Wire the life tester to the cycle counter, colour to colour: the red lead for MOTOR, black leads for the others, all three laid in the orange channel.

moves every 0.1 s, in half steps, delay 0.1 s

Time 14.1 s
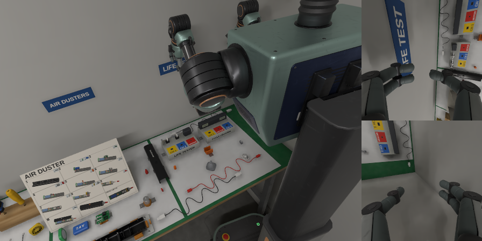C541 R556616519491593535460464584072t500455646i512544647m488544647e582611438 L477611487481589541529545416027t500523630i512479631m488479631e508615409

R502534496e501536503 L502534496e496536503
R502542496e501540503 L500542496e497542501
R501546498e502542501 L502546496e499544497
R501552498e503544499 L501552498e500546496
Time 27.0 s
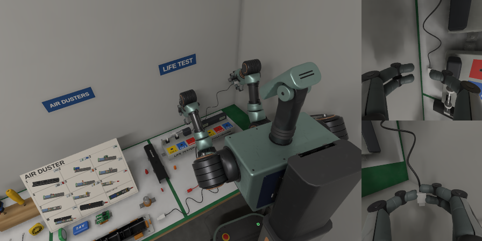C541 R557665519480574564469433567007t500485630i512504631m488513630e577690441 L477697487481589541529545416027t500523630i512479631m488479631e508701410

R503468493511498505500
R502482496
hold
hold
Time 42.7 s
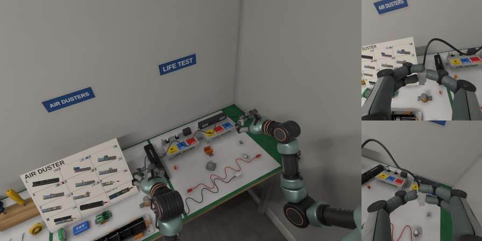C541 R546661430448537577573472563006t500485630i512503631m488513630e589705342 L442661369450534580587524544006t500515630i512497631m488487631e474707279

R501552498e503550495 L501552498e505550494
R503546499e503546499 L503546499e504546497
R503536499e501540503 L504536497e501540503
R503532499e499538506 L504532497e499538506
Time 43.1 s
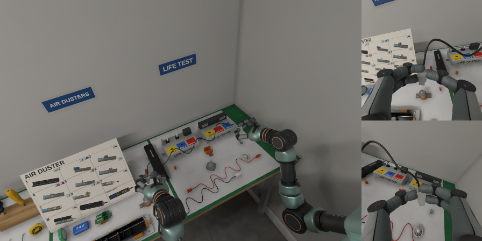C541 R546672430448537577573472563006t500485630i512503631m488513630e589715341 L442672369450534580586525544006t500515630i512497631m488487631e475717278

R503522499e498530510 L501522498e497530512
hold
hold
R502498496
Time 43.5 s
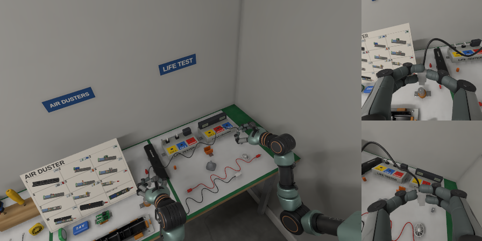C541 R546677430448537577573472563006t500485630i512503631m488513630e589721343 L442677369450534580587524544006t500515630i512497631m488487631e474723280

hold
hold
hold
L503498499
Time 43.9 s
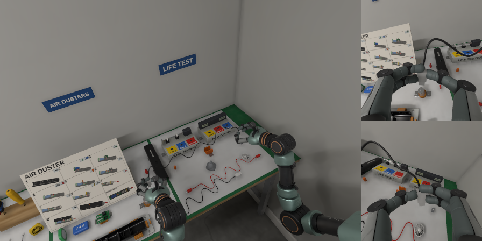C541 R546677430448537577573472563006t500485630i512503631m488513630e589721342 L442677369450534580586525544006t500515630i512497631m488487631e474723279

hold
hold
hold
hold
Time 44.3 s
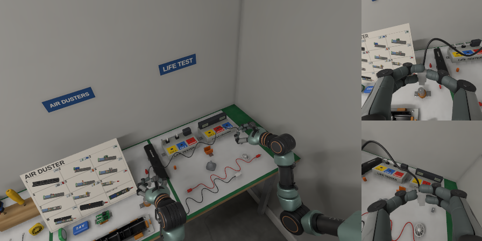C541 R546677430448537577573472563006t500485630i512503631m488513630e589721342 L442677369450534580586525544006t500515630i512497631m488487631e474723280

hold
hold
hold
hold
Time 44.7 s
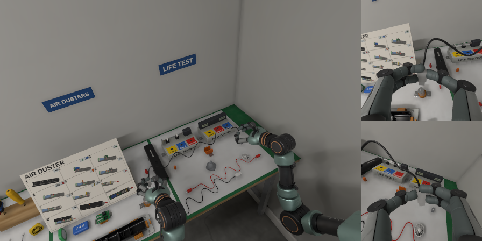C541 R546677430448537577573472563006t500485630i512503631m488513630e589721342 L442677369450534580586525544006t500515630i512497631m488487631e474723280

hold
R512498508500504504500 L498498508503500499500
R525500523500508509500 L495500520508500497500
R541504544502512514500 L489502537513500495500
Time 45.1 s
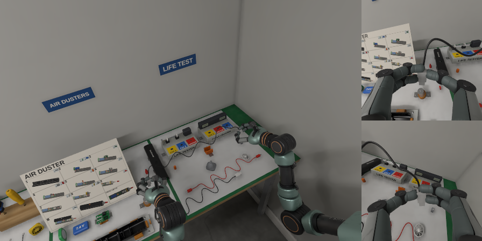C541 R547677431449536578574474561006t500485630i512503631m488513630e590721343 L442677370450533580587523544006t500515630i512497631m488487631e474723280

R556506559503518521500 L485504551517500492500
R568506572504522529500 L482504562521500492500
R575504581504524533500 L479506569524500491500
R570504572504520530500 L478506561521500492500t500487492i500509494m500511495
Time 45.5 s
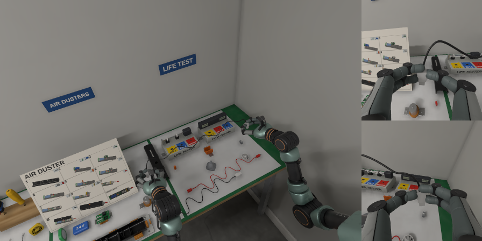C541 R559678445455526585586486550006t500485630i512503631m488513630e605724349 L438678382452525584588512547006t500515630i512497631m488487631e478724284

R562504560503516526500 L478504547516500494500t500486491i500510493m500512494
R544500538503512517500 L481500526511500496500t500484490i500511492m500513493
R527498522503506508500 L485498508508500497500t500488493i500509495m500510496
R515498509 L487500499i500508495
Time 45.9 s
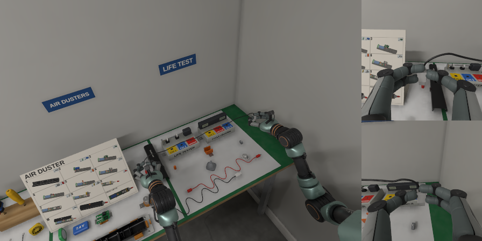C541 R571679457460518590591500540006t500485630i512503631m488513630e620724354 L433679391453518586588504547006t500515630i512498630m488487630e480724288

R510498502502502501500 L493500497
L497498496m500511495
R503498499 Lt500486492i500509494
Lt500485491i500510493m500513494
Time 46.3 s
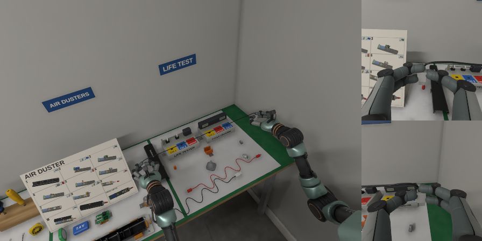C541 R572679458461517591592500540006t500485630i512503631m488513630e622724354 L432679391453518586588503547006t500515630i512498631m488487631e479724287

Lt500484490i500511493m500513493
R500498500 L501498498
R496500505 L501500507
R490500513 L502502519
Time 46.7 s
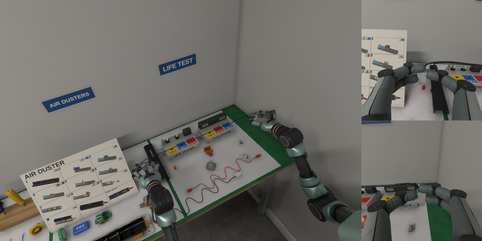C541 R572679458461517591592500539006t500485630i512503631m488513630e622724354 L432679391453518586588503547005t500515630i512499630m488487631e479724287

R480504524 L504504535
R469506534 L508506550500502500500t500487492i500508494m500511495
R462510540497500501500 L511510562t500488493i500508495m500510495
R462512540 L515512567
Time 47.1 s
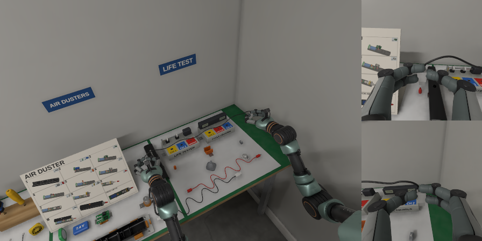C541 R567680465461517591592500539006t500485630i512503631m488513630e617722356 L433681400453518587588503547006t500515630i512498631m488487631e483722293

R464516530 L524516558
R470520517 L530520545
R476522504 L537522530
R480524495 L542524524
